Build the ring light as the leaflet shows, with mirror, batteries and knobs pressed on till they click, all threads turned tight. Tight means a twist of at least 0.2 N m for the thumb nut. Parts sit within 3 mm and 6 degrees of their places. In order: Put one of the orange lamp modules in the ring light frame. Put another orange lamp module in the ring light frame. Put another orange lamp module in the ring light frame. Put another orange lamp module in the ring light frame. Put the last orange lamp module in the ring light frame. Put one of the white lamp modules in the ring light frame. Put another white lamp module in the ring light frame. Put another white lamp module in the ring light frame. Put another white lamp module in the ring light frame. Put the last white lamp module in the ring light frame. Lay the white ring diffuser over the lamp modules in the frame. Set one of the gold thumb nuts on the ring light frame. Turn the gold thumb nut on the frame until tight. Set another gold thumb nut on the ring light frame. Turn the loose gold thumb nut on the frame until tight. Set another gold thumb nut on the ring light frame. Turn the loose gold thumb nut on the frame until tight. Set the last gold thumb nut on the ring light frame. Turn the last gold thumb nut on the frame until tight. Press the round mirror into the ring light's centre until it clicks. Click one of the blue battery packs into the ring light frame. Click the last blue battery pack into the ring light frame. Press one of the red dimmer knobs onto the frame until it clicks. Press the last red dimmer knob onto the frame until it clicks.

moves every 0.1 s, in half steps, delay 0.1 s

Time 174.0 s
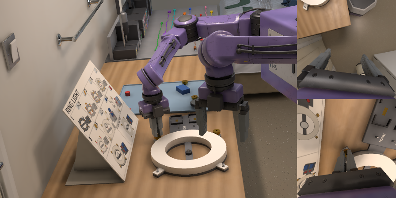C525 R480711627500600500589500546009e518640701 L523651508500600500587500451094e605601491

R500500500498370501500
R503502501500368500500e503526503
R500498500500368500500
R502500499500368500500e502520499
R500500500498370501500
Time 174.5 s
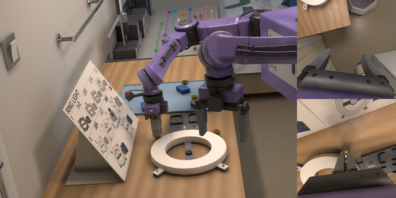C525 R480711627500600500502500600009e518645701 L523652508500600500587500451094e605601491

R500502500498370501500e506524504
R500500500498370501500
R500500500500370500500e504524501
R500500500500376500500
R500506500500412500500
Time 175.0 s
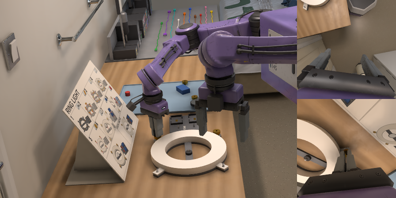C525 R480711627500600500425500567009e519648701 L523652508500600500587500451094e605601491

R500512500500460500500
R500512500500528500500
R500510500500582500500e501498502
R500512500500616500500e498492501
R500512500500630500500e498490501
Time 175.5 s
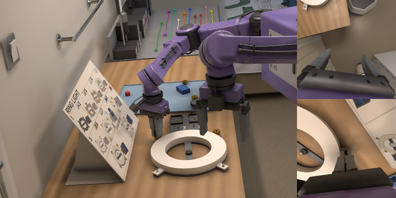C525 R480711627500600500425500566009e519649701 L524651508500600500587500451094e605601491

R500512500500634500500e498486501
R500512500499634498500e497486499
R500512500499634498500e497486499
R500512500499634498500e497484499
R501512502500634500500e497484499
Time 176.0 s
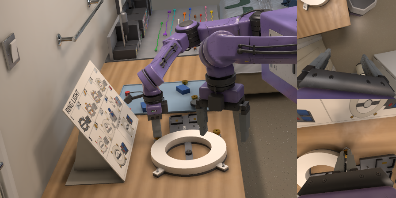C525 R480711627500600500511500599009e518646701 L524652508500600500587500451094e605601491

R501512502500634500500e497484499
R501512502500634500500e497486497
R500512500499634498500e496484495
R501512502499634498500e496482495
R501512502499634498500e496482495
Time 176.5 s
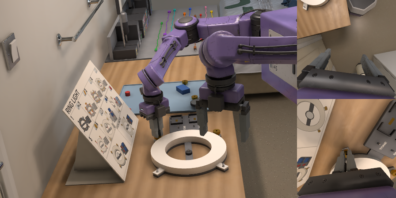C525 R480711627500600500592500539009e518641700 L524652508500600500587500451094e605601491

R501512502500634500500e499486498
R501512502500634500500e497484497
R501512502500634500500e496484495
R501512502499634498500e498482492
R501512502499634498500e498480494
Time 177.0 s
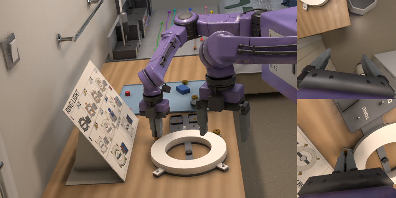C525 R480711627499600500589501454009e517638700 L524652508500600500587500451094e605601491

R501512502499634498500e498482494
R501510502500634500500e498482492
R500510500499634498500e497484490
R502510499499634498500e496482489
R502510499499634498500e499478490
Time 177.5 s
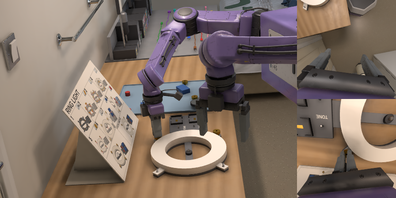C525 R480711627500600500513500401009e517633699 L524652508500600500587500451094e605601491

R502510499500634500500e499476492
R502510499500626500500e499480492
R502510499500590500500
R502510499499550498500
hold
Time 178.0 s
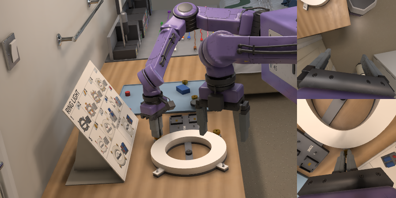C525 R480712627500600500434500424009e517628697 L523651508500600500587500451094e605601491

hold
hold
R502504499
R502498499500494500500
R502496499500458500500
R502496499500416500500e501516508
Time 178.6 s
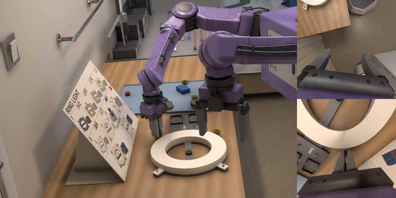C525 R480712627500600500433500426009e517627697 L523652508500600500587500451094e605601491

R501498502500386500500
R501500502500374500500e502526512
R499500503500370500500
R500500500500368500500e500530506
R500500500500368500500
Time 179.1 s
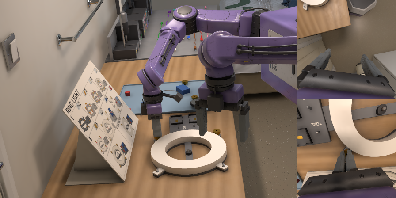C525 R480711627500600500511500401009e517631698 L523652508500600500587500451094e605601491

R500500500500370500500
R500500500500370500500e499524504
R500502500500370500500
R500500500500370500500e501524504
R498500501500370500500
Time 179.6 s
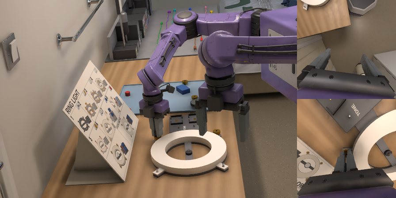C525 R480711627500600500588500453009e517636700 L523652508500600500587500451094e605601491

R500500500500368500500e504524507
R500500500500368500500
R502502499500368500500e504526505
R500502500500370500500
R500500500500370500500e503526503
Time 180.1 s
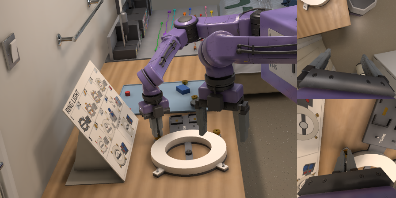C525 R480711627500600500589500546009e518641700 L523652508500600500587500451094e605601491

R500498500500370500500
R500500500498368501500
R500500500498368501500e503518501
R500500500500368500500
R501500502500370500500e505524503
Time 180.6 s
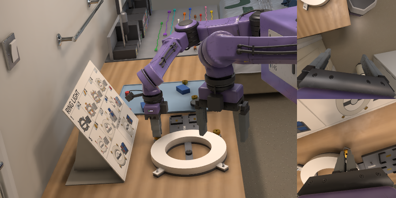C525 R480711627500600500512500599009e518645701 L523652508500600500587500451094e605601491

R500500500500370500500
R501502502500370500500
R500500500498368501500e505522503
R500500500498376501500
R502508499500412500500
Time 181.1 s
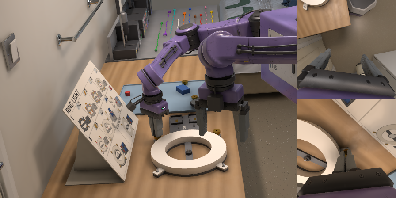C525 R480711627500600500425500566009e519649701 L523652508500600500587500451094e605601491

R500512500500462500500
R500512500500528500500
R500510500500582500500e497494499
R500512500500616500500e498492501
R500512500500630500500e497492499
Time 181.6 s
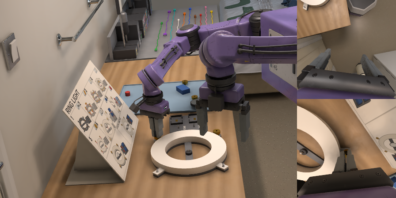C525 R480711627500600500425500566009e519650701 L524652508500600500587500451094e605601491

R500512500500634500500e497488499
R500514500499634498500e497488499
R500514500499634498500e497488499
R500514500499634498500e497488499
R501516502500634500500e497486499
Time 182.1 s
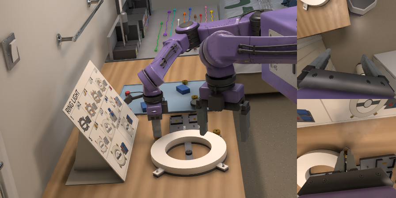C525 R480711627500600500511500599009e518647701 L524652508500600500587500451094e605601491

R501516502500634500500e497488497
R501516502499634498500e497486497
R501516502499634498500e497486497
R501516502499634498500e496486495
R501516502499634498500e496484495
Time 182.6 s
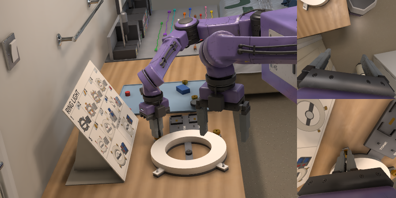C525 R480712627499600500592501539009e518642701 L524652508500600500587500451094e605601491

R501516502499634498500e496484495
R501516502499634498500e499486496
R501516502500634500500e498486494 Le500498500
R501516502500634500500e496482495
R501516502500634500500e498484494
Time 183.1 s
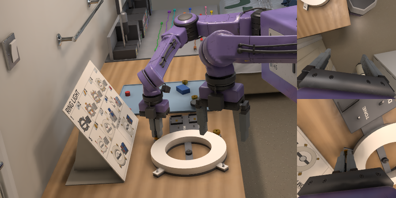C525 R480712627499600500589501454009e517639700 L524651508500600500587500451094e605601491

R501516502499634498500e499486496
R503516501499634498500e498486494
R503514501499634498500e498482492
R502514499499634498500e497482490
R502514499499634498500e496482489
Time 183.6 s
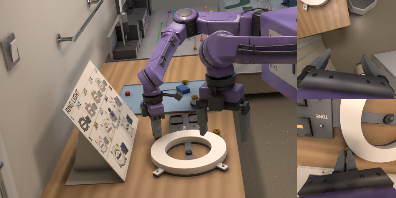C525 R480712627499600500513500401009e517634699 L524652508500600500587500451094e605601491

R502514499499634498500e496484489
R502514499499626498500e499480492
R502514499500590500500e498490492
R502514499500550500500e499498496
Re500500500
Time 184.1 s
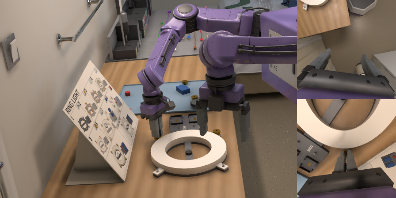C525 R480712627500600500435500424009e517630697 L524651508500600500587500451094e605601491

hold
hold
hold
R502506499
R502498499499494498500
R502496499499458498500
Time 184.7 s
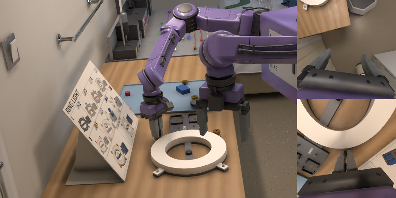C525 R480712627499600500432500427009e517629697 L524651508500600500587500451094e605601491

R502496499500418500500e500518506
R500498500500386500500
R501500502500374500500e501528508
R499500503500370500500
R500500500500370500500e503524510
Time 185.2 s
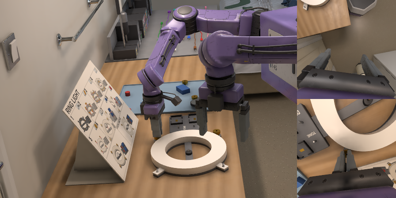C525 R480711627500600500482500402009e517632698 L523651508500600500587500451094e605601491

R500500500500368500500
R500500500500368500500e501528508
R500500500500368500500
R500500500500370500500
R500502500500370500500e501522504 Le500498500
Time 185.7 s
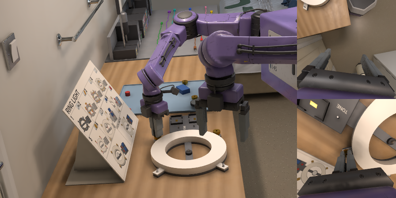C525 R480711627500600500571500430009e517637700 L523651508500600500587500451094e605601491

R500500500500370500500
R500500500500370500500e504528507
R500500500500370500500
R500502500500368500500
R500500500500368500500e503520503
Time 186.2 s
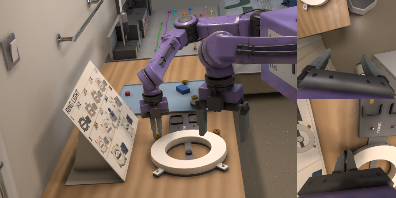C525 R480711627500600500598500518009e518642701 L523652508500600500587500451094e605601491

R500500500500368500500
R500500500498370501500
R500500500498370501500e503518501
R500500500500370500500
R500500500500368500500e505526503
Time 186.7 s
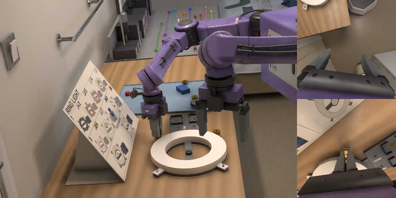C525 R480711627500600500531500595009e518646701 L523652508500600500587500451094e605601491

R500500500500368500500
R501502502500368500500
R501500502500370500500e504520501
R500500500498370501500
R502502499500376500500
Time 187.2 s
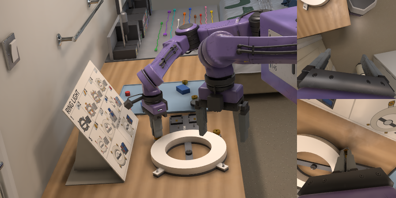C525 R480711627500600500447500585009e519649701 L523652508500600500587500451094e605601491

R500508500500412500500
R500512500500460500500e502512499
R500512500500528500500e503510501
R500512500500582500500
R500512500500618500500
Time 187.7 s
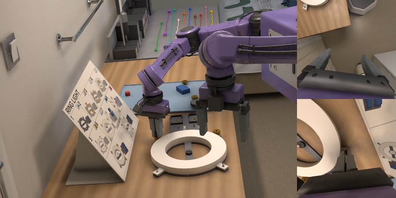C525 R480712627500600500412500547009e519652701 L524652508500600500587500451094e605601491

R500512500500630500500e499488503
R500512500500634500500e498490501
R500514500499634498500e497490499
R500514500499634498500e497488499
R501514502499634498500e498486501
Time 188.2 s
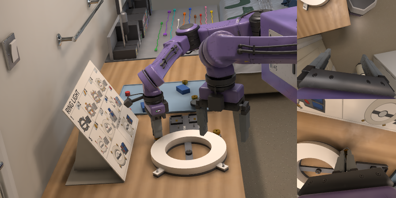C525 R480712627499600500481500598009e519649701 L524652508500600500587500451094e605601491

R501516502500634500500e497488499
R501516502500634500500e497486499
R501516502499634498500e497488497
R501518502499634498500e497486497
R500518500499634498500e496488495
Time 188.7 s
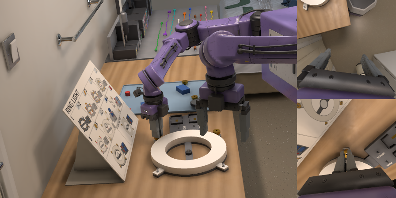C525 R480712627499600500570501571009e518645701 L524651508500600500587500451094e605601491

R500518500499636498500e496486495
R500518500499636498500e496486495
R500520500500636500500e499488498
R500520500500634500500e498490494 Le499502498
R500520500500634500500e496488493
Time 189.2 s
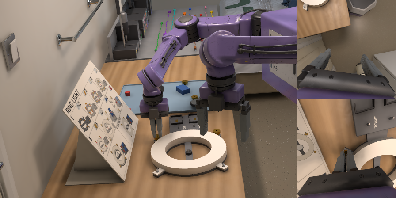C525 R480712627499600500596501473009e517640700 L524651508500600500587500451094e605600491

R500520500499634498500e496486493
R499520498499636498500e498486494
R497520499500636500500e498486494
R498518501500636500500e498486494
R498518501500636500500e498484494
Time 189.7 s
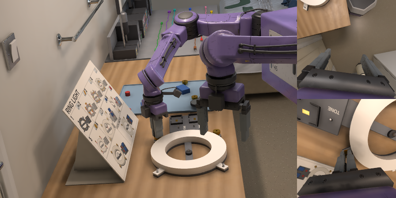C525 R480712627500600500541500409009e517637699 L524651508500600500587500451094e605601491

R498518501500636500500e498484492
R497518499500634500500e496482489
R496518499500628500500e496486489
R496518499500592500500e497490490
hold
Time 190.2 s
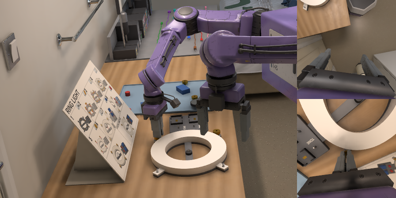C525 R481712627500600500449500414010e517632698 L524651508500600500587500451094e605601491

R496518501500520500500
hold
hold
R497508503
R497498503500496500500
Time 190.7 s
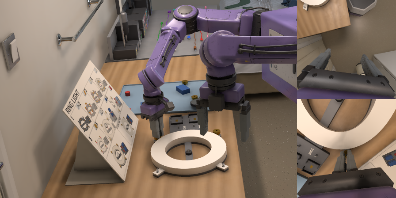C525 R480712627500600500432500427009e517631698 L524651508500600500587500451094e605601491

R497496503500460500500
R499496503500418500500e502512508
R500498500500386500500
R502500499500372500500e500530506
R498500501500370500500
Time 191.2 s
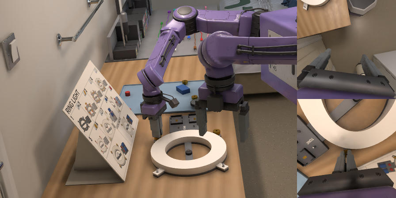C525 R480711627500600500473500404009e517633699 L523652508500600500587500451094e605602491

R500502500500370500500
R500502500500370500500e500522506
R500500500500368500500
R500500500500368500500e502526508 Le500504500
R501500502500368500500
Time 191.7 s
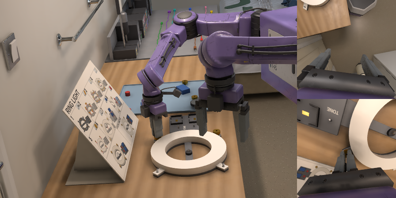C525 R480711627500600500556500417009e517637700 L523652508500600500587500451094e605601491

R500500500500370500500e504526507
R500500500500370500500
R500500500500370500500
R500500500500370500500e504520505
R500500500500368500500
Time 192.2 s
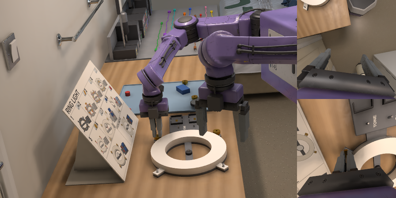C525 R480711627500600500600500499009e518641700 L523652508500600500587500451094e605601490

R500502500500368500500e503522501
R500500500500368500500
R500500500498370501500e503520501
R502500499498370501500
R501502502500370500500e506524504
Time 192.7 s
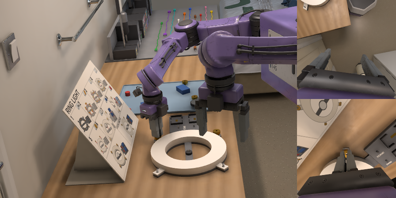C525 R480711627500600500557500582009e518645701 L523652508500600500587500451094e605601491

R500500500500368500500
R500500500500368500500e504524501
R500500500500370500500
R500500500498370501500e504522501
R500500500500370500500
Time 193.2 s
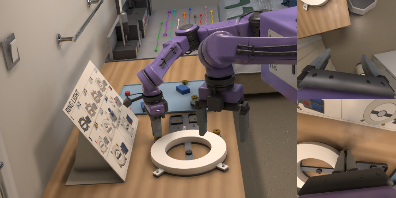C525 R480711627500600500464500593009e519650701 L523652508500600500587500451094e605602491

R500502500500376500500e504518499
R500508500500412500500
R500514500500460500500
R500512500500522500500
R502512499500570500500e501498502
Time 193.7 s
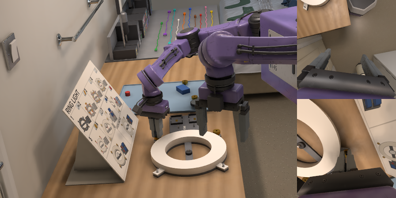C525 R480712627500600500410500544009e520653701 L523652508500600500587500451094e605601491

R500512500500600500500e501498502
R498512501500612500500
R497514499500616500500
R498514501500618500500e498490501
R497514499500618500500e497492499
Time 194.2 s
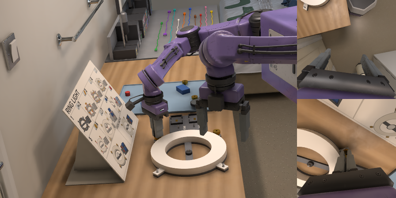C525 R480712627500600500453500588009e519651701 L524651508500600500587500451094e605601490

R497516499500618500500e497492499
R497516499500616500500e497492497
R497514499500610500500
R498504501499580498500
R499494498
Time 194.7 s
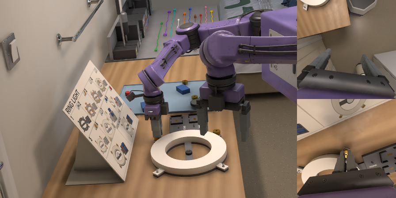C525 R480712627500600500534500594009e519648701 L524651508500600500587500451094e605601490

R499488498
R500486500501506502530
R501488502
hold
hold
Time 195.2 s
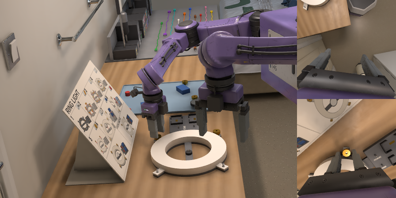C525 R480710627500600500551500586039e518646701 L523652508500600500587500451094e605601491

hold
hold
hold
R498506501
R496514501
R496520501
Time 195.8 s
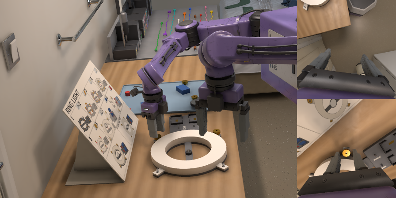C525 R480711627500600500552500586039e518646701 L523652508500600500587500451094e605601491

R498520501
R500516500
R500512500
hold
R500504500
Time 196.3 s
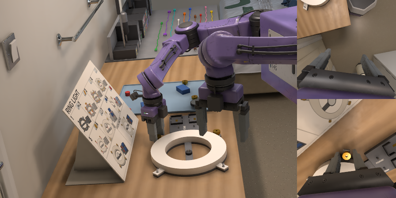C525 R479714627500600500552500586039e518647701 L523652508500600500587500451094e605601491

hold
R500500500500500500473
hold
hold
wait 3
R500500500500512500500
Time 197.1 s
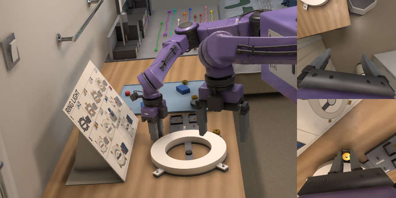C525 R479714627500600500551500586023e518647701 L523652508500600500587500451094e605601491

R500500500500522500500e499504498
R500500500500532500500
R500500500500534500500
R500500500500528500500
R500500500500522500500
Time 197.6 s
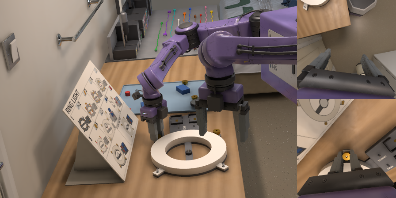C525 R479714627500600500563500578023e518647701 L523652508500600500587500451094e605602491

R500500500500516500500
R500500500500514500500
R500500500500512500500
R500500500500512500500
R500500500500514500500
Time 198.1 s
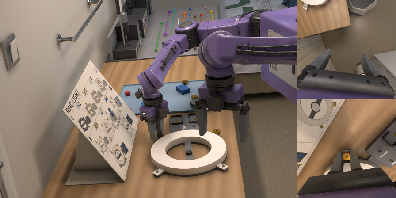C525 R479714627500600500571500570023e518646701 L523652508500600500587500451094e605601491

R500500500500514500500
R500500500500514500500
R500500500500514500500
R500500500500514500500
R500500500500514500500
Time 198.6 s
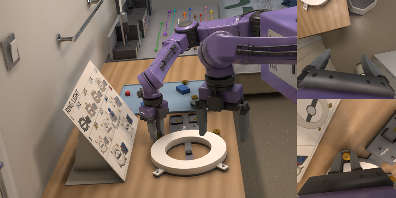C525 R480714627500600500577500564023e518646701 L523652508500600500587500451094e605602491

R500500500500520500500e499502498
R500500500500528500500
R500500500500534500500
R500500500500536500500
R500500500500536500500
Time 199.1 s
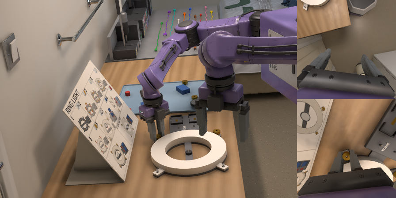C525 R480714627500600500585500552023e518646701 L523652508500600500587500451094e605601491

R500500500500534500500
R500500500500498500500
hold
hold
hold
